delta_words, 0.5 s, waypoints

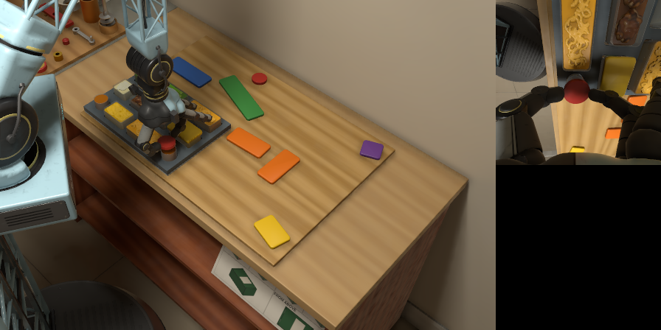R -193 1159 1094, 5 100 6, 68 -8 73, 39, tips 0 -36 158, 30 125 156, 0 27 161, -30 124 157. Base. Camera 1243, 1 75 66, 100 -2 0

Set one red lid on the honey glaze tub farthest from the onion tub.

R right 6 down 19 near 2 tipnear 1 tipleft 2 close 15t500503499i500500500m500495498r500502498 B500500500
